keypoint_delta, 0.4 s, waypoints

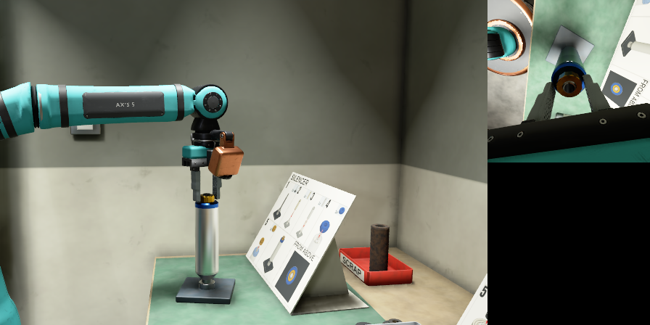R -89 200 1093, 0 100 0, 79 0 61, 45. Camera 1268, 0 11 99, 100 -1 0

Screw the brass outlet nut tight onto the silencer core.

R500500500554500474446500525
